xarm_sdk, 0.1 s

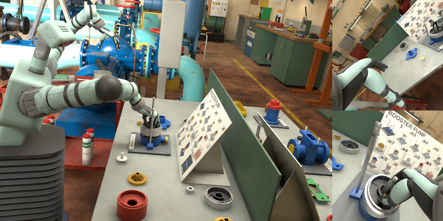R 589 -153 95, 15 23 -96, 86 -51 1, 17, tips 13 20 104, 12 61 105, 5 37 53. L 446 274 357, 0 0 -100, -99 17 0, 81, tips 13 10 103, 18 -89 104, 3 -90 105. Base. Camera 192 -1436 690, 32 88 -36, 95 -30 10
right.set_servo_cartesian([589.1, -152.5, 94.6, 179.6, -15.9, 59.2])
right.set_gripper_position(179)
right.move_thumb(12.7, 19.6, 104.4)
right.move_index(11.8, 60.8, 105.0)
right.move_middle(5.1, 37.5, 53.1)
left.set_servo_cartesian([446.4, 273.5, 356.9, -180.0, -0.1, -99.9])
left.set_gripper_position(850)
left.move_thumb(12.7, 10.3, 103.3)
left.move_index(17.8, -89.0, 104.3)
left.move_middle(3.4, -89.5, 105.3)
base.move(0.0, 0.0, 0.0)

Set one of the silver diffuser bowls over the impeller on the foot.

right.set_servo_cartesian([588.9, -152.5, 95.5, 179.6, -15.9, 59.2])
right.set_gripper_position(24)
right.move_thumb(14.6, 42.7, 97.0)
right.move_index(15.4, 37.5, 97.6)
right.move_middle(5.2, 37.5, 53.1)
left.set_servo_cartesian([446.3, 273.5, 356.9, -179.9, -0.1, -99.9])
